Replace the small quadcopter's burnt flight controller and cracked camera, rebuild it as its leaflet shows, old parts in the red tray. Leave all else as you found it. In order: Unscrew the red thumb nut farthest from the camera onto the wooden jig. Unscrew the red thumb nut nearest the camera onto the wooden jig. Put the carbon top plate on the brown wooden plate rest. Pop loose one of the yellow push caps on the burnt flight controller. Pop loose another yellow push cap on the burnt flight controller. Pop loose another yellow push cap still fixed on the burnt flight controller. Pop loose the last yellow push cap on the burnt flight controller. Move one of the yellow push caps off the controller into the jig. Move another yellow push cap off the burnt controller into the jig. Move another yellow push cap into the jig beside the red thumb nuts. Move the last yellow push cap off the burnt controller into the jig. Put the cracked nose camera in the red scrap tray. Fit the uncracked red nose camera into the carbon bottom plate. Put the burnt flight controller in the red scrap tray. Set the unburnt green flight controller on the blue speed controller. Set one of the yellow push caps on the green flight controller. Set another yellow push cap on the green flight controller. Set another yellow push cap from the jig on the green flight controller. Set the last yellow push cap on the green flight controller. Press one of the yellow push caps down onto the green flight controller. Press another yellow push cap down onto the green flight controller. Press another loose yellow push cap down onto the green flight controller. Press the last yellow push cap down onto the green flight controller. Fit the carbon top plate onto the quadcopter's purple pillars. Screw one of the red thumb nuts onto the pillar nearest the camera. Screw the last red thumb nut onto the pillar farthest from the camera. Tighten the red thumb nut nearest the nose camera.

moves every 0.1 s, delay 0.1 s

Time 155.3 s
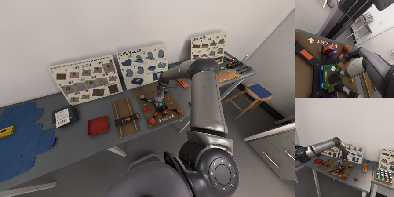C556 R521657338500600500460500408019t513523604i520555605m505555606r491534555e548561314 E478555

Rt499503500i500495500m500494500
Rt499503500i500496500
Rt500503501i500497500
Rt500503501
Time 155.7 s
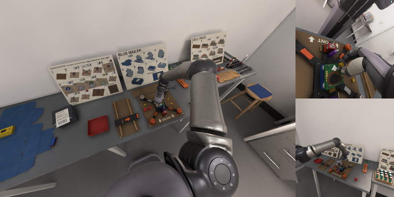C556 R521658338500600500460500408009t512527604i520549605m505549606r491534555e548562314 E478555

Rt500502499i499498499m500498499
Rt501507497i499495498m500495498r500500498
Rt501510496i499495498m499494497
Rt501511496i499494498r500500498
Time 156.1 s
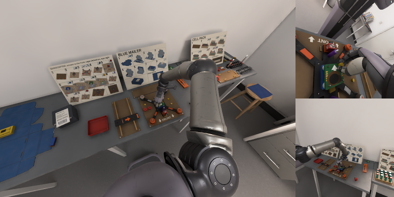C556 R521658338500600500460500408006t513529604i520548605m506547605r491534554e548562314 E478555

Rr500500498
Rt501511496i499493498m500495498r500500498
Rr500500498
Rt500510497r500500498
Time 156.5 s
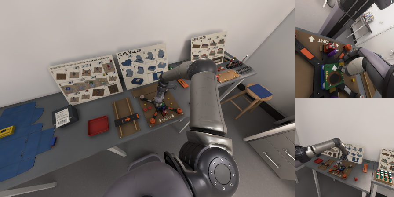C556 R521658338500600500460500408004t513530603i520548605m505546605r491534552e548562314 E478555

Rr500500498
hold
R500498499r500501498
R500495499
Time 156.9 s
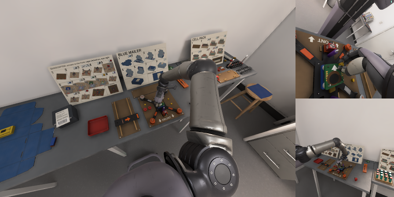C556 R521658338500600500460500408004t513530604i520547605m505546605r491534550e548562314 E478555

R499491498
R495489496t501511496r500501498
R489488492
R478491485e491487498
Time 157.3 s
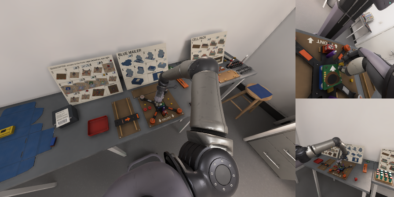C556 R520656338500600500460500408004t513530604i520547605m505546605r491536548e548561314 E478555

R468495477e486487499
R459504470
R456512468
R464524473
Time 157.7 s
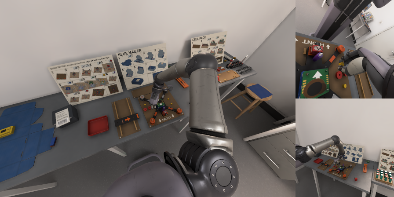C556 R510655332501600500460500408004t513530604i520547605m505546605r491536547e545557313 E478555

R476532482
R488532490
R494526495t500508498i498495498m500496499
R498517497t500503499i499498499m500499499
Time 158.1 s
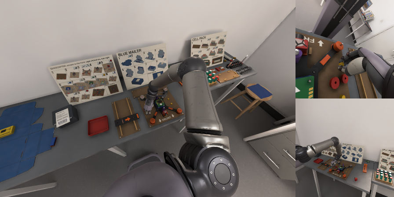C556 R503664326501600500460500408004t513530604i520547605m505546605r491536547e539561315 E478555

Rt500499500i500501500m500501500
Rt500498500i501502500m500502500
R499500499t500497500i500503500m500503500
Rt500497500i500505500m500504500
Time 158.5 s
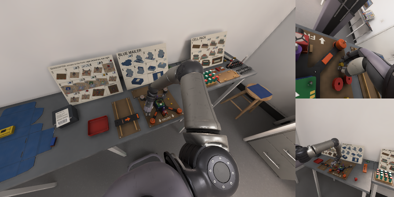C556 R503668326500600500460500408008t512528604i520549605m505548605r491536547e538565316 E478555

Rt500493500i500509500m500509500r500499504
Rt500492500i500510500m500507500r500498505
Rt500492500r500498506
Rr500499504
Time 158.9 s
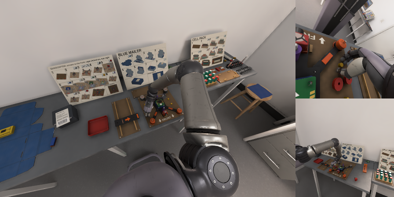C556 R503668326500600500460500408023t512521604i520558605m505556605r491534551e538565316 E478555

Rt500500501i499500500r500500503
Rt500503500i500501500r500500502
Rt501509499i500498500m500497499
Rt501514497i500495499m500495498r500500498
Rt501513497i499494499m500494498
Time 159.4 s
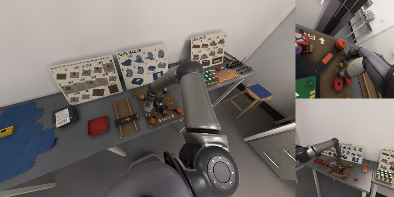C556 R503668326500600500460500408024t513521604i520560605m505556605r491534555e538565316 E478555

Rt500496501i500499500m500503501r500500501
Ri500502501
hold
Rt500491501i500505501m500507501
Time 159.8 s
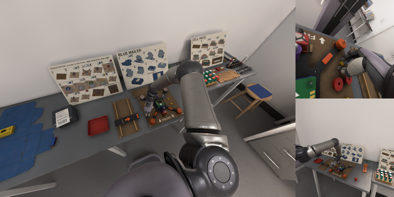C556 R503668326500600500460500408018t513525604i520556605m505555604r491534555e538565316 E478555

Rt500492500i500506500
Rt499492500i500506500m500504500
Rt500497500
R499498499t500500501i500501500
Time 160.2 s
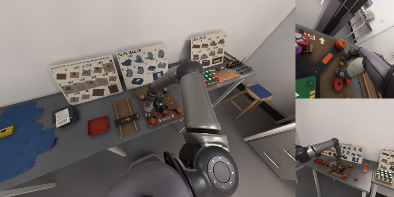C556 R503668326500600500460500408032t513516604i520562605m505561605r491534555e538565316 E478555

R499490499t500502500
R499480499i500499500
R499467499
R503458499500502500500t500495500i500504500m500505500
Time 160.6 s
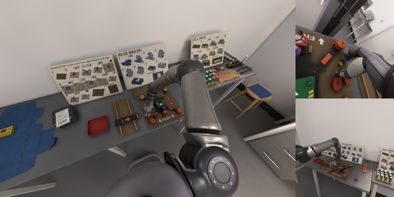C556 R503666326500600500460500408033t513517604i520563605m505562605r491534555e539563315 E478555

R517456499500514500500
R534460499500527500500e545464480
R551472498500541500500
R560485498500549500500
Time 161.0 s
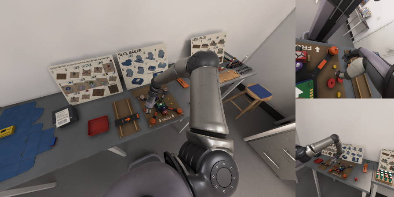C556 R507653326500600500450500413041t513513604i520566605m505566605r491534555e547553311 E478555

R559494497500549500500
R551500496499544500500
R535508497499531500500
R520513498500519500500
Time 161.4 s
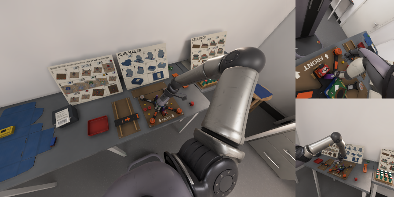C556 R525649326500600500414500449042t513512604i520567605m505567605r491534555e566547302 E478555

R509513499
hold
hold
hold
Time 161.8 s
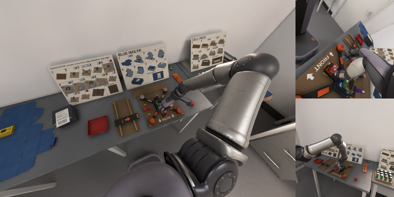C556 R530653325500600500407500463042t513512604i520567605m505567605r491534555e572549299 E478555

hold
R500508499t500502500
R500517500t500501500i500499500m500499500
R500523500
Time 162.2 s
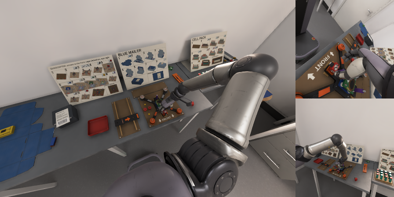C556 R530654326500600500407500464041t513513604i520567605m505567605r491534555e572550300 E478555

R500523500t500504500i500496500m500496500
R499516499t500505500i500495500m500495500
R499509499500500500500
Rt500504500i500496500m500495500
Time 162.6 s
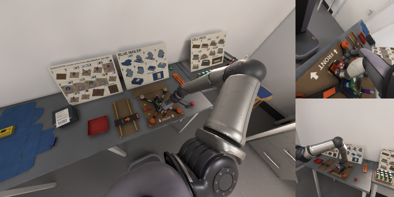C556 R530661326500600500407500463033t513517604i520562605m505562605r491534555e572555302 E478555

R500502499t500504500i500496500m500496500
Rt500501500i500496500m500496500
Rt500499500i500496500m500496500
Ri500496500m500496500
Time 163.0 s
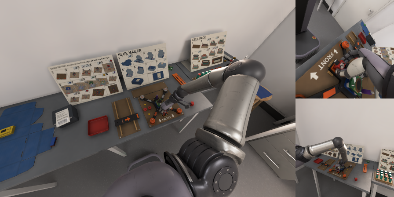C556 R530661326500600500407500463027t513518605i520558605m505557605r491534554e572556303 E478555

Ri500496500m500498500
Ri500495500m500501500
Rt500508498i500499499m500498499
Rt501515497i499496499m500494498r500500499
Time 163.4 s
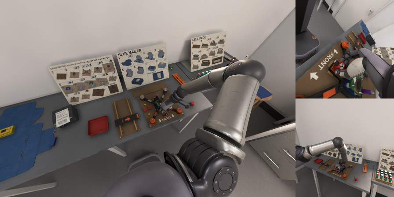C556 R530661326500600500407500463026t513516605i520554606m505556605r491534554e572556303 E478555

Rt502520495i499494497m500492497r500500498
Rt502517496i499492498r500500498
Rt501517496i499491498m500491497r500500498
Rr500500498
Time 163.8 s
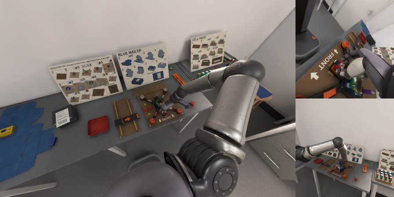C556 R530661326500600500407500463023t513519604i520555605m505555605r491534552e572556303 E478555

Rr500501498
hold
Rt501515497i499493498m499493498r500501498
R499498499t501512497i499494498m499494498r500501498
R499493499r500501498
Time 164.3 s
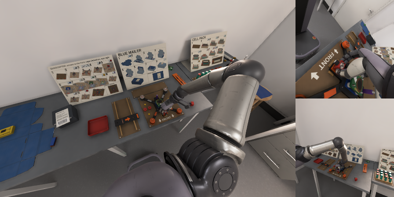C556 R530661326500600500407500464023t513519604i520555605m506555605r491535549e572556303 E478555

R499485500
R498472499
R493463498e495471489
R475464494
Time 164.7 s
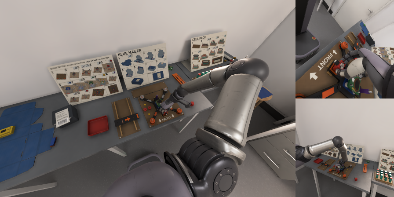C556 R530658326500600500407500464023t513519604i519555605m505555605r491536547e572553301 E478555

R454472489
R434483484
R421491481
R415496480t501513497
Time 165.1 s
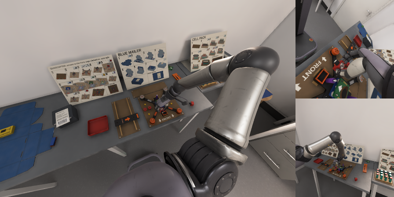C556 R519648323500600500407500464023t513519604i519555605m505555605r491536547e567545301 E478555

R412498479t502515497i500493498m500493498
R411500478t502517496i499492498m500492497
R411500478t502518496
R411500478e434505512
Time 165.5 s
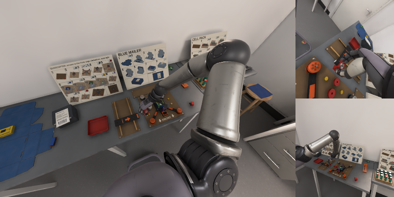C556 R493647317501600500407501463023t513519604i520555605m505555605r491536547e552544306 E478555

R411500478t501517496i499491497
R410500477
R410500477500501501500
R410499477
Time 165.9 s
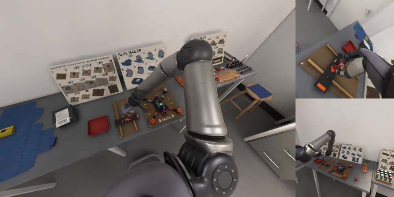C556 R467648311501600500407501463023t513519605i520555605m505555605r491536547e531546309 E478555

R410499478
R411499478
R414500479
R422502480
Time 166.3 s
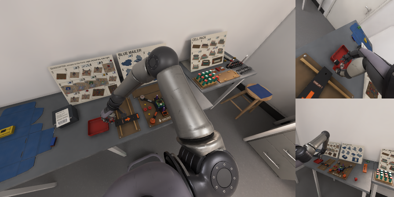C556 R440648305501600500407501464023t513519605i520555605m505555605r491536547e508549305 E478555

R433505483e448522471
R453512488e461523478
R472518493e476523488
R487515496e489518497
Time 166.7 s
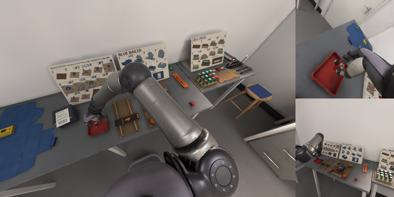C556 R418649299501600499407501464023t513519605i520555605m505555605r491536547e491555296 E478555

R495510499t500512497i500494498m500494497e497511501
Re499505501
Rm499494498
hold
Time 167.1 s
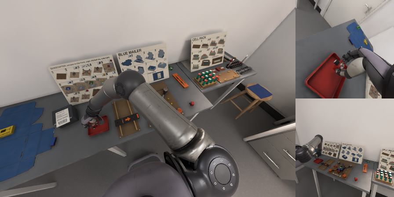C556 R415654298501600499407500464023t513519605i520554605m506555605r491536547e488560295 E478555

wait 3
R501499499
R501499500
hold
hold
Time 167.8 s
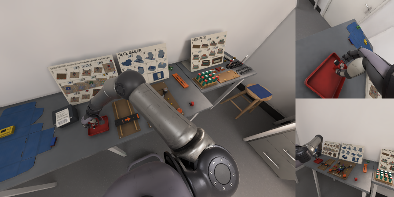C556 R415654299500600500407500464023t512519604i520554605m505555605r491536547e488560295 E478555

hold
R504507498500501500500
R508515496500502501500
R510524495500503501500
R508529497t502513498m500494498
